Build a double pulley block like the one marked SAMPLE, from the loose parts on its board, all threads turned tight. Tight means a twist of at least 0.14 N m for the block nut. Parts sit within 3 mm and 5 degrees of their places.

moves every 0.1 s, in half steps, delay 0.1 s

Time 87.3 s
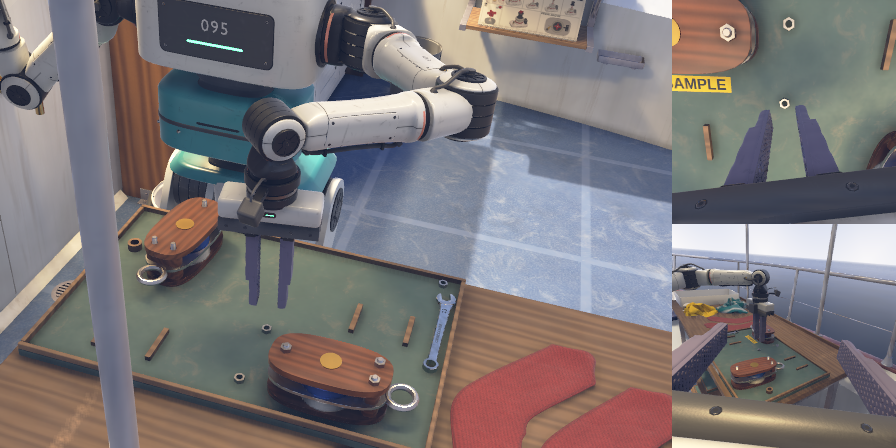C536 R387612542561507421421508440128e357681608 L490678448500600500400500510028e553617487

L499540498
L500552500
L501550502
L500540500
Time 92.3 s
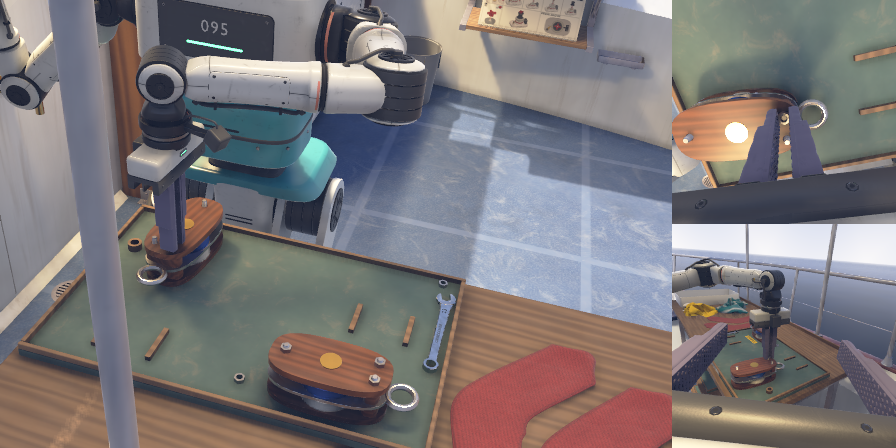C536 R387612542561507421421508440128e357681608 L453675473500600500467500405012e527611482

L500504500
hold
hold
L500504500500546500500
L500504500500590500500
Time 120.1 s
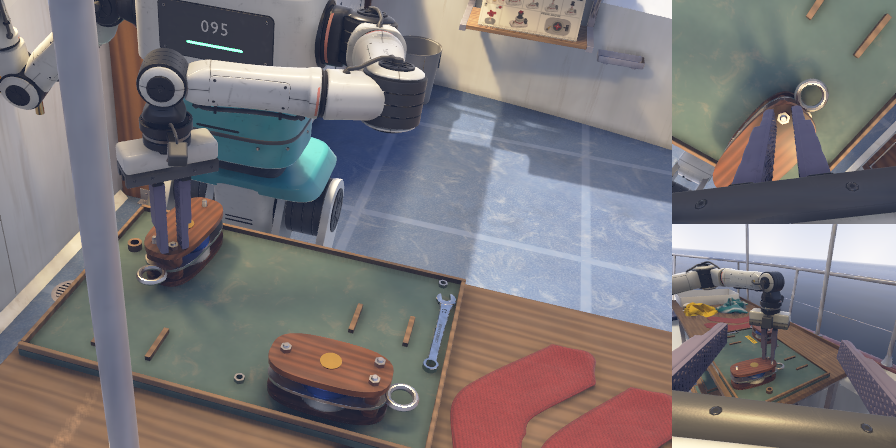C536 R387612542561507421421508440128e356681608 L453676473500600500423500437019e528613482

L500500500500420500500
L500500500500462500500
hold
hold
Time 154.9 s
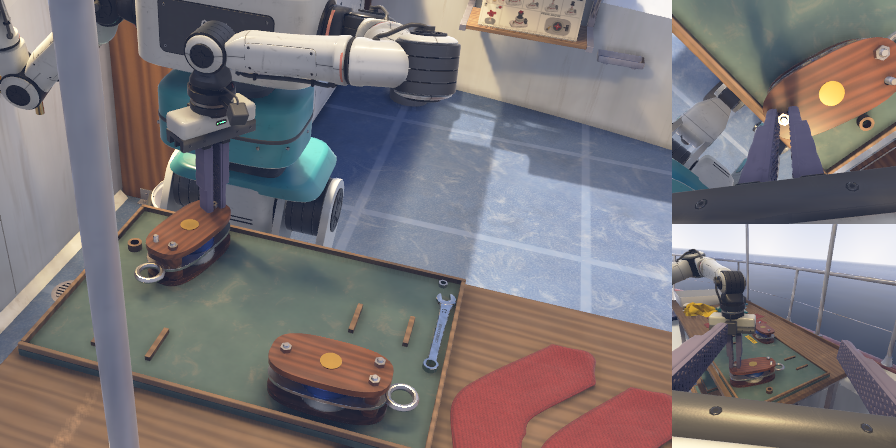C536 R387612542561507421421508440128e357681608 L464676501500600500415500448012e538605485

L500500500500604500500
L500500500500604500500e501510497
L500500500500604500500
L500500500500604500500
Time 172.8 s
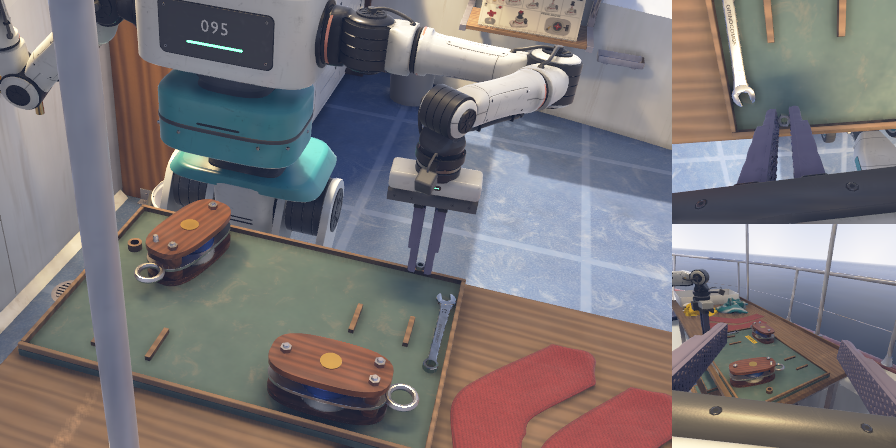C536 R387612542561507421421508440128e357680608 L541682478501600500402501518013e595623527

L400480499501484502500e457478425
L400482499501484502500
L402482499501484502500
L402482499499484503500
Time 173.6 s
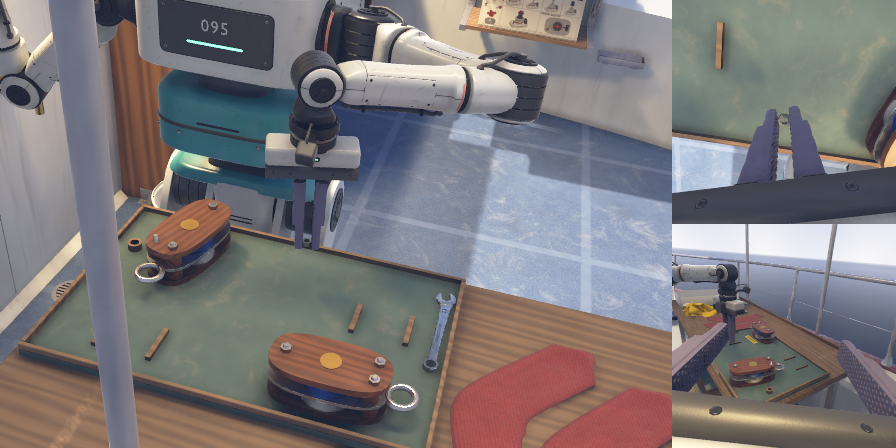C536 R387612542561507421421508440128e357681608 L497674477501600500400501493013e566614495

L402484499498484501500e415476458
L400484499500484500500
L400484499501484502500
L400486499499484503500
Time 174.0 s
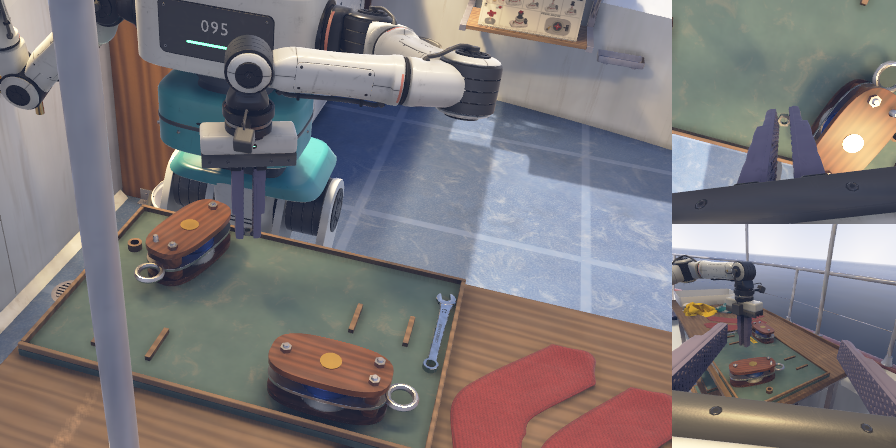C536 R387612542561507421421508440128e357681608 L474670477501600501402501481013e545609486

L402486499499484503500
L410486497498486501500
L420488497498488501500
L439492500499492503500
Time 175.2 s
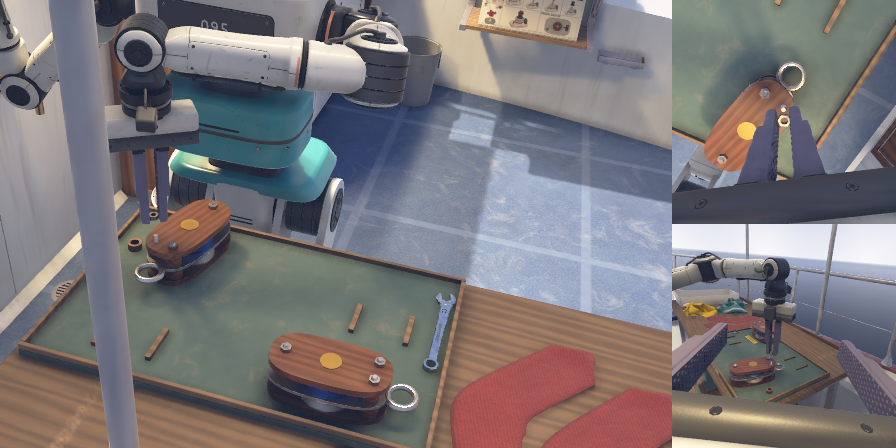C536 R387612542561507421421508440128e357681608 L446668477500600500406500466013e521607483

L500524500
L500518500
L500514500500496500500
L500510500500472500500
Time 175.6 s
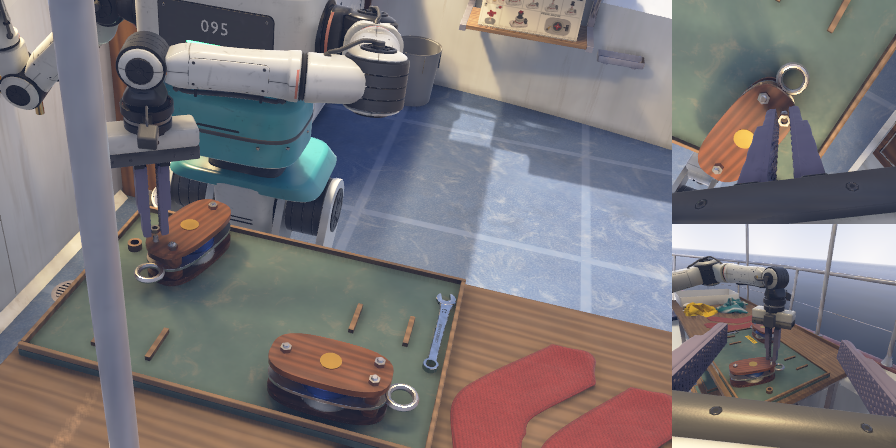C536 R387612542561507421421508440128e357681608 L446673477500600500406500465013e521609483

L502506499500446500500
L503502501500438500500
L501502502500436500500
L501502502500436500500
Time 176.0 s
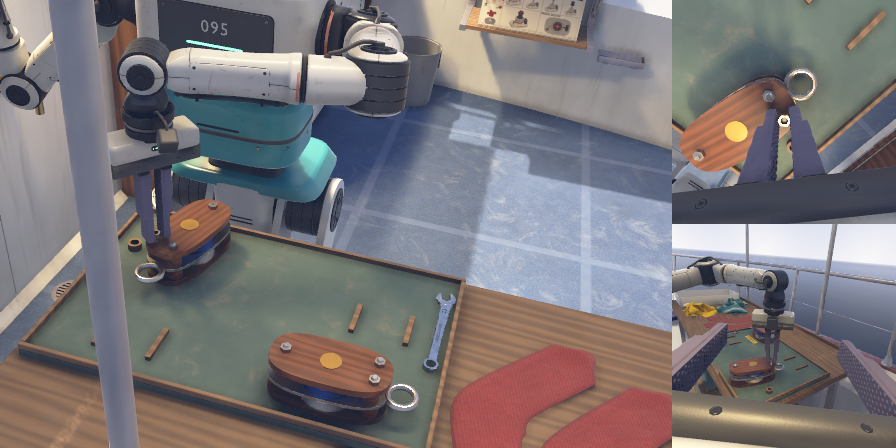C536 R387612542561507421421508440128e357681608 L446674477500600500427500432013e521608483

L501504502500440500500
L500504500500462500500
L500504500
L500504500
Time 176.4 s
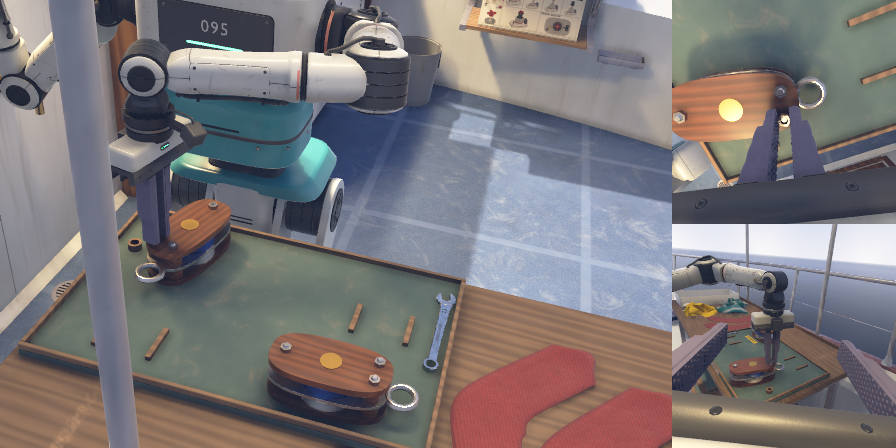C536 R387612542561507421421508440128e357681608 L447675477500600500455500411013e522608483

L500504500
hold
hold
L499504498500544500500
L499504498500590500500
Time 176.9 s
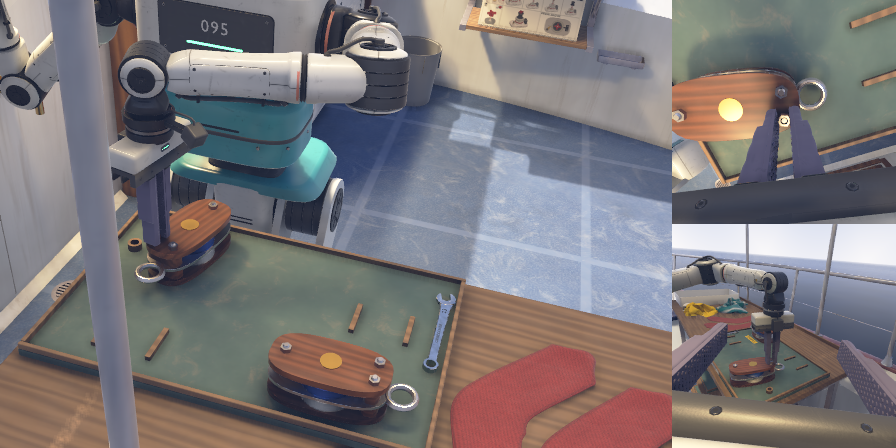C536 R387612542561507421421508440128e357681608 L447675477500600500451500413013e521608483

L497502499500604500500
L497502499500604500500
L497502499500606500500
L497502499500606500500
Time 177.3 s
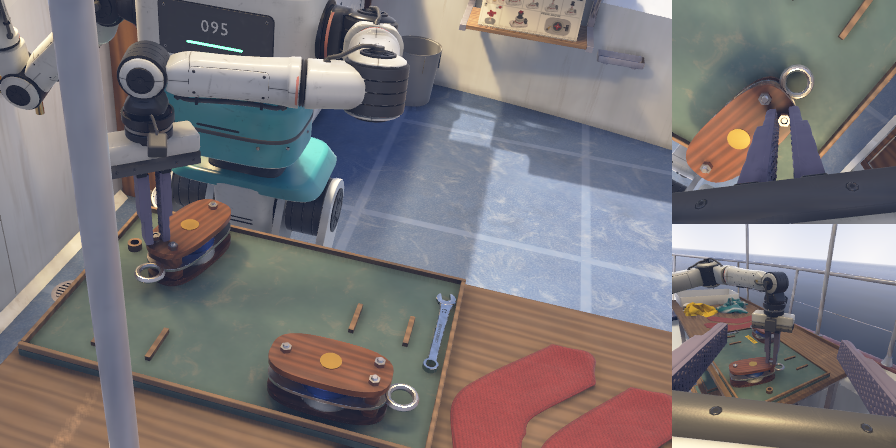C536 R387612542561507421421508440128e357681608 L446675477500600500404500473013e521611482

L498502501500604500500e497504499
L498502501500604500500
L498502501500604500500
L498502501500604500500
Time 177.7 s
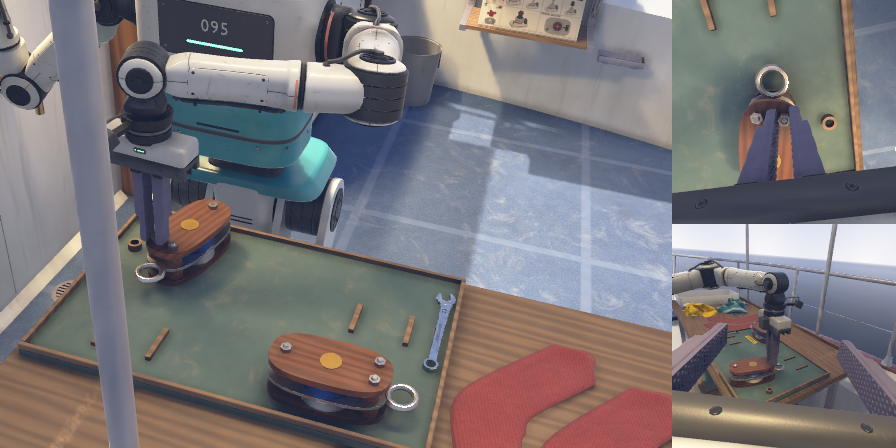C536 R387612542561507421421508440128e357681608 L446675477500600500414500551013e521613482

L498502501500604500500
L498502501500604500500
L499502503500604500500
L499502503500604500500
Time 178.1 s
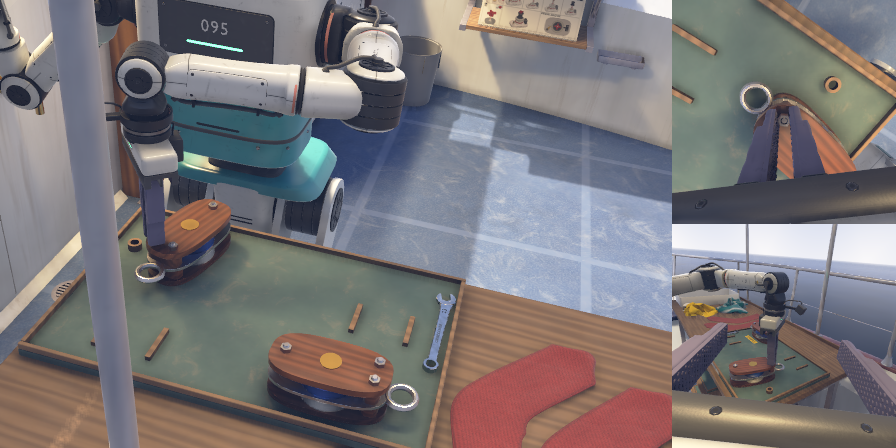C536 R387612542561507421421508440128e357681608 L446676477500600500477500597013e521615482

L499502503500604500500
L501502502500604500500
L501502502500604500500
L501502502500604500500
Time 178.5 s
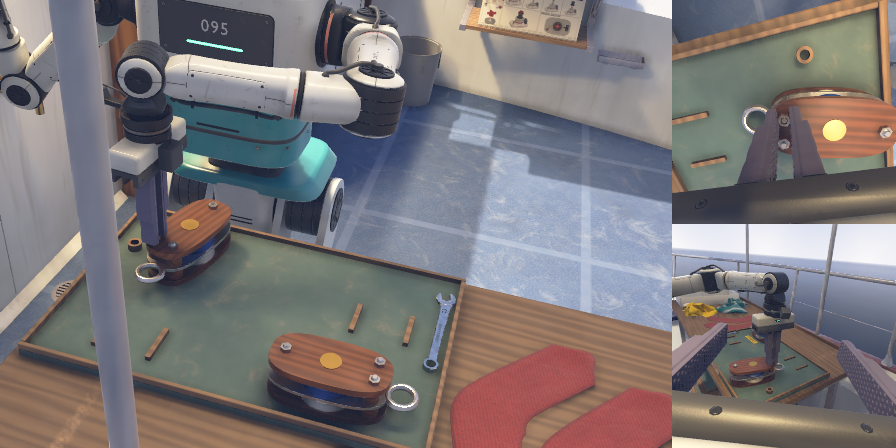C536 R387612542561507421421508440128e357681608 L446676477500600500553500585013e520616482

L501502502500606500500
L501502502500606500500
L503502501500604500500
L503502501500604500500
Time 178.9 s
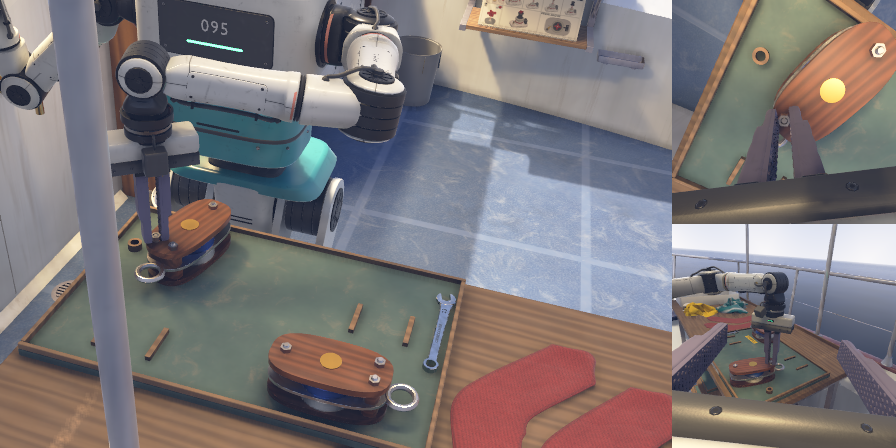C536 R387612542561507421421508440128e357681608 L446676478500600500598500520013e521618481

L502502499500604500500
L502502499500604500500
L502502499500604500500
L502502499500596500500
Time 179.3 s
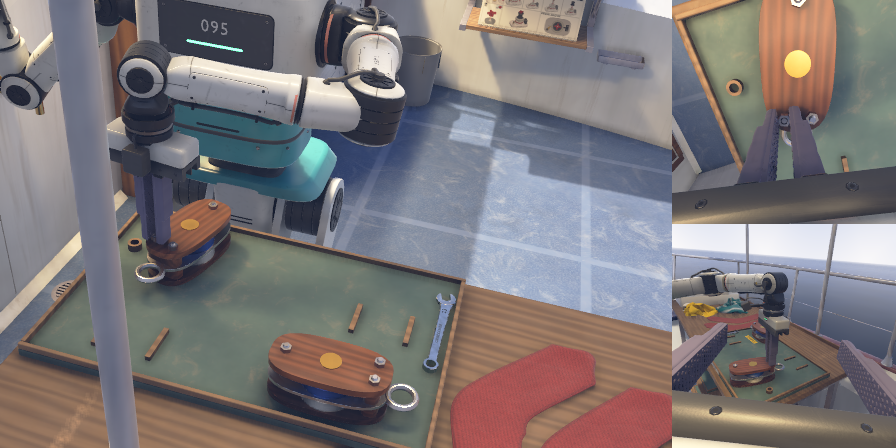C536 R387612542561507421421508440128e357681608 L446676477500600500583500444013e521619481

L500502500500560500500
hold
hold
hold
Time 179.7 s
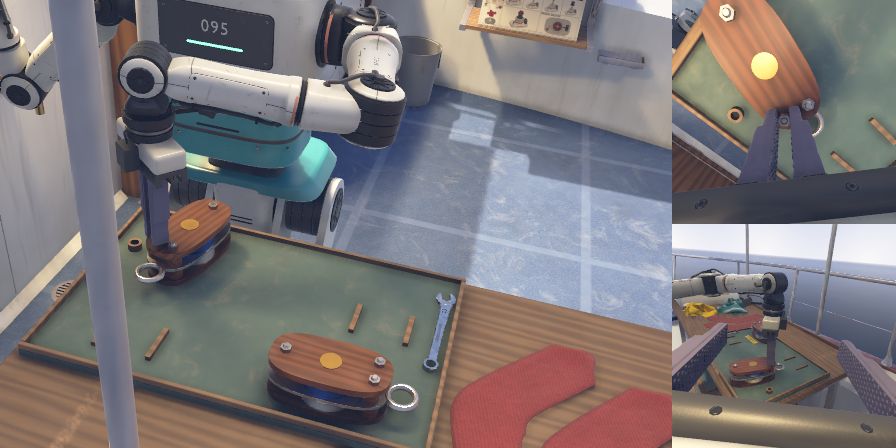C536 R387612542561507421421508440128e357681608 L446676477500600500557500418013e521619481

L500502500500500500510
L500502500500500500506
hold
hold
hold
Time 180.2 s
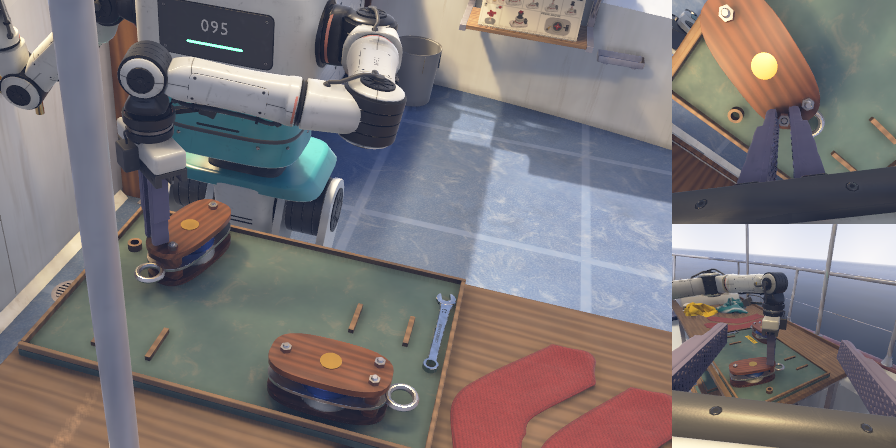C536 R387612542561507421421508440128e357681608 L446676477500600500556500417019e521620481

hold
L500498500500474500500
L500498500500430500500e498488501
L500500500500402500500
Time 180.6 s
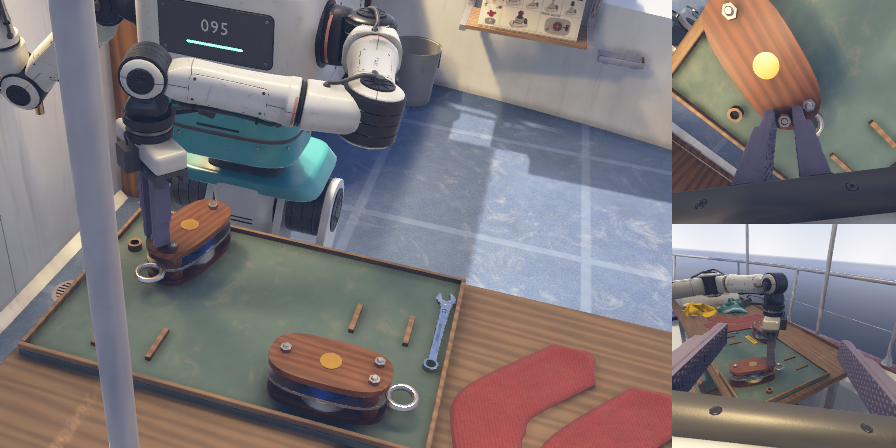C536 R387612542561507421421508440128e357681608 L446676477500600500569500427019e521619481

L499500498500394500500
L499500498500392500500
L500500500500392500500
L500500500500394500500
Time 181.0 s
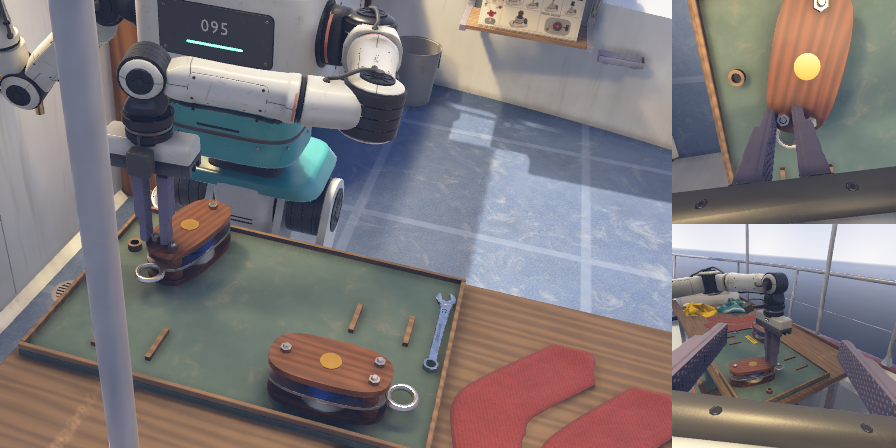C536 R387612542561507421421508440128e357681608 L446676477500600500600500500019e521617481

L500500500500394500500
L500500500500392500500
L498500501500392500500
L498500501498392501500
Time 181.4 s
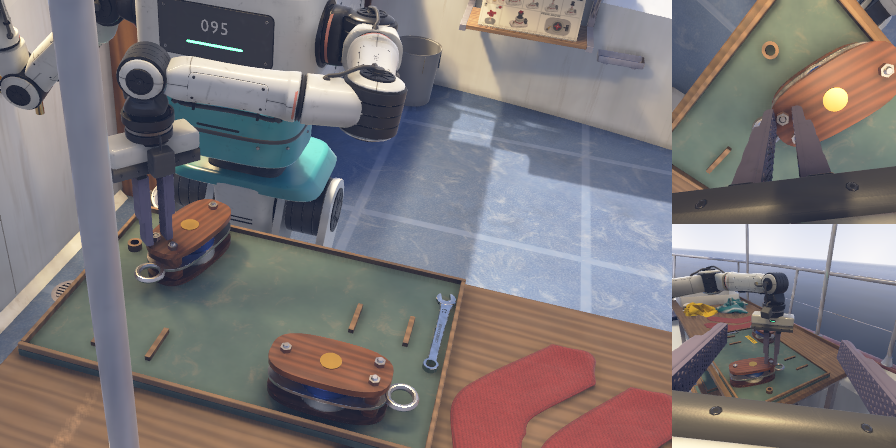C536 R387612542561507421421508440128e357681608 L446676477500600500568500573019e521617482

L500500500498394501500
L499500498500394500500e501488502
L499500498500392500500
L500500500500392500500
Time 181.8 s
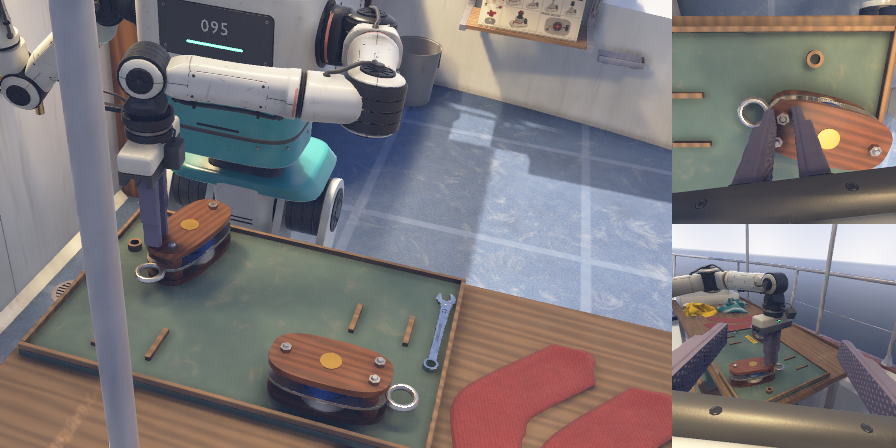C536 R387612542561507421421508440128e356681608 L446676477500600500492500600019e521614482

L501500502500394500500
L500500500500394500500
L499502498498392501500
L500502500498392501500
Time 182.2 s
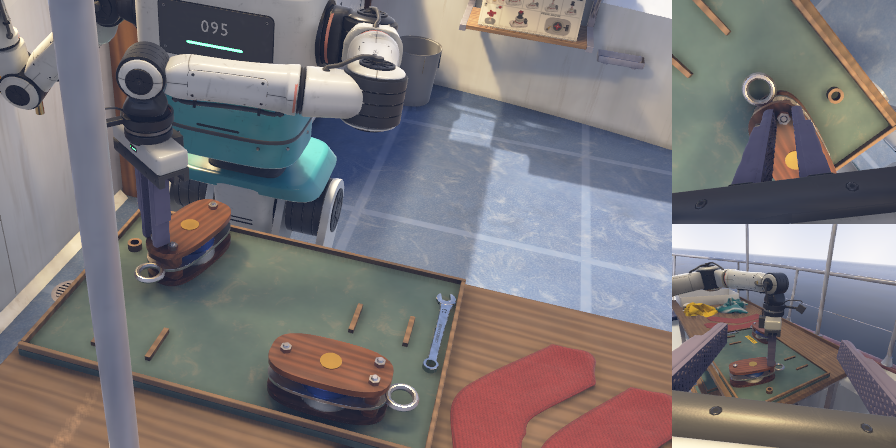C536 R387612542561507421421508440128e356681608 L446676477500600500422500562019e521613482

L500500500500392500500
L500500500500392500500
L498500501500394500500
L500500500500418500500
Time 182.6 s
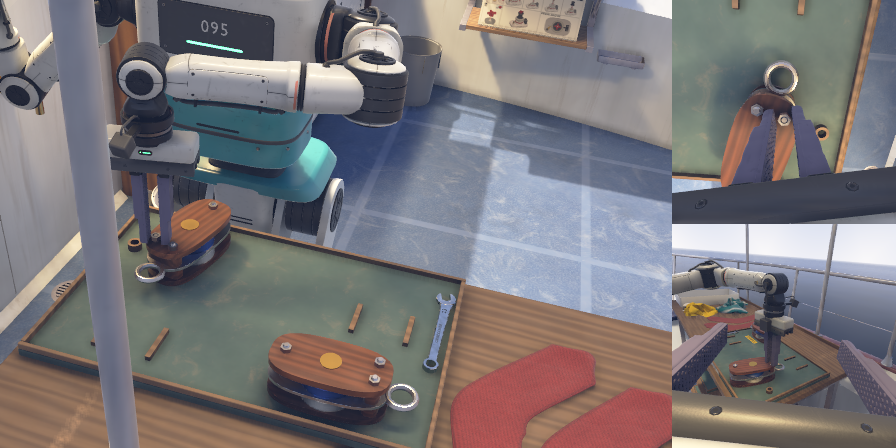C536 R387612542561507421421508440128e356681608 L446676477500600500401500484019e521611482

L500500500500460500500
hold
hold
L500500500500502500487
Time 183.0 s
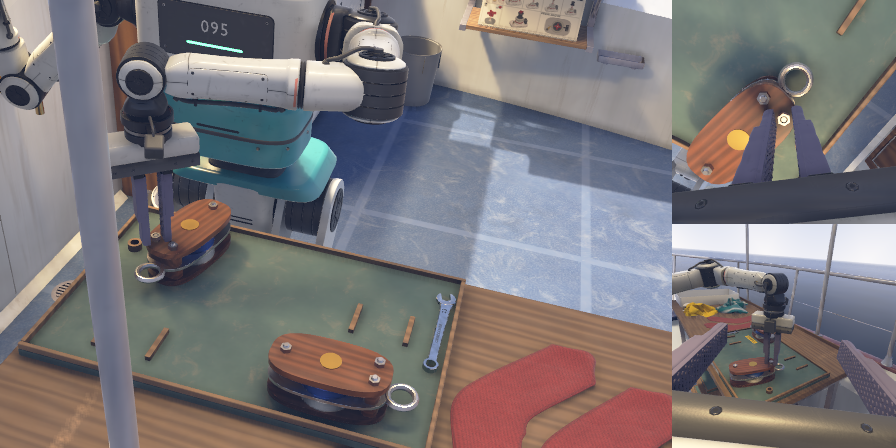C536 R387612542561507421421508440128e356681608 L446676477500600500409500458019e521611482

hold
hold
hold
hold
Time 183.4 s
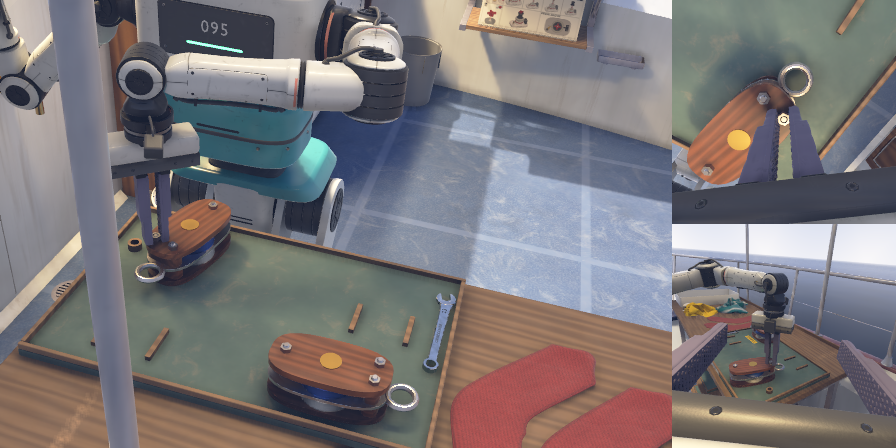C536 R387612542561507421421508440128e356681608 L446676477500600500409500458012e521611482

hold
L500502500500524500500
L500502500500568500500e500500500
L500502500500598500500
L499502498500608500500
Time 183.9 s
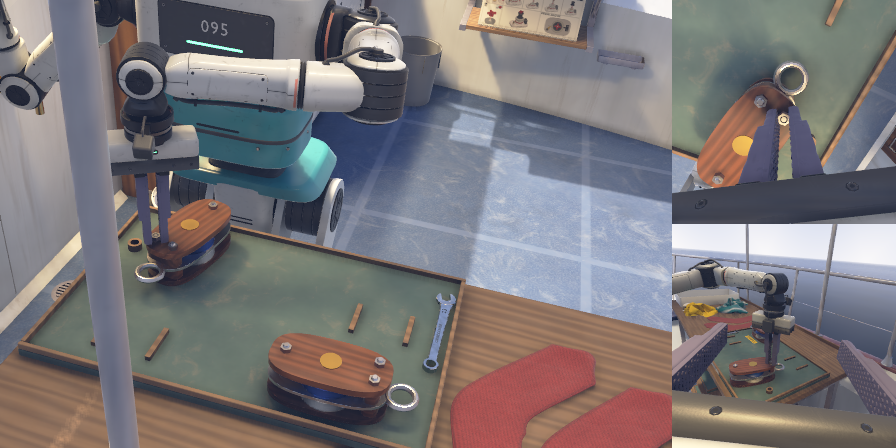C536 R387612542561507421421508440128e356681608 L446676477500600500400500491012e521611482

L499502498500608500500
L499502498500608500500
L499502498500608500500
L500502500500608500500
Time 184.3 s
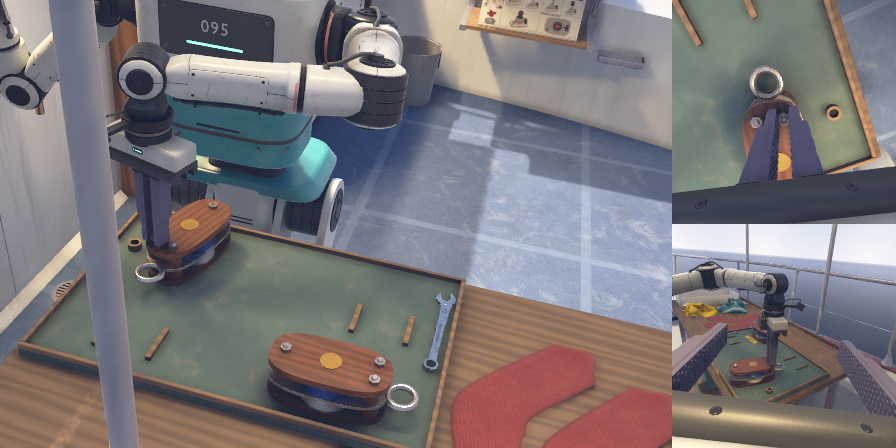C536 R387612542561507421421508440128e356681608 L446676477500600500427500568012e521614482

L500502500500608500500
L500502500500608500500
L500502500500608500500
L498502501500608500500
